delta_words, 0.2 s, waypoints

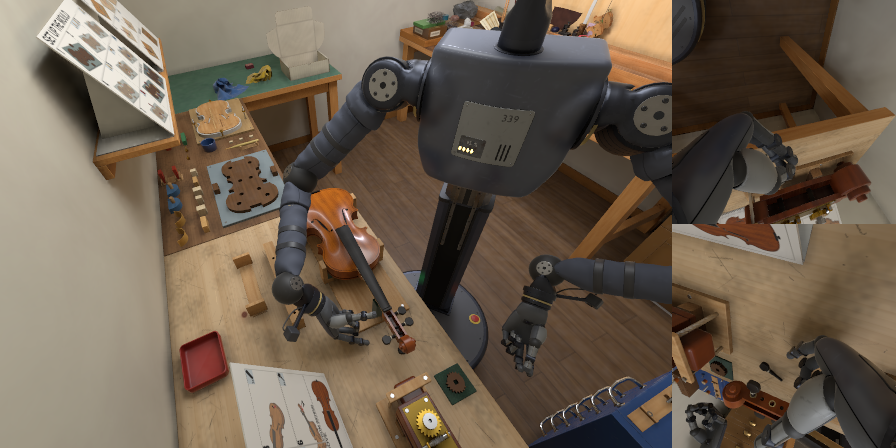R 36 730 328, 99 11 -9, -12 98 -13, 72, tips 15 -12 123, 17 106 124, 5 43 76, -10 40 65, -21 38 58. L 373 732 234, -48 0 -88, 0 -100 0, 0, tips 15 -42 124, 23 -50 126, 6 -50 125, -10 -42 60, -22 -40 55. Base. Camera 1610, -4 73 68, 100 6 0

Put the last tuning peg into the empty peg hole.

R left 1 down 1 near 1 tipnear 5 ccw 3 tipleft 1 close 21t500512502i498481502m501500499r500500501l500500502 L right 0 tipaway 0t501497499i500502498m500501499r500500499l501500499 B500500500
